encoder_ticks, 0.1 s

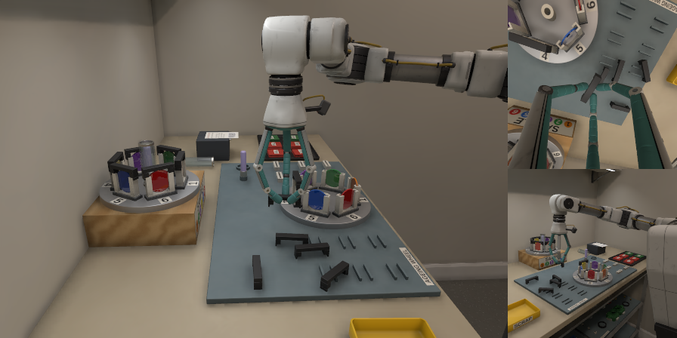R joints 100 29 -80 102 95 -100 -7, 607 -49 109, -3 2 -100, 17 99 1, 16, tips 0 -16 199, 11 9 199, -11 9 198. Torso joints 238. Base. Camera 679 570 414, -2 -93 -37, -100 2 0
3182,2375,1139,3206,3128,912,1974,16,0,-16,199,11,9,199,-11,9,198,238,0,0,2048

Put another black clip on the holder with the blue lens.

3191,2485,1155,3355,3160,903,2150,1,0,-14,199,9,7,198,-9,7,198,238,0,0,2048
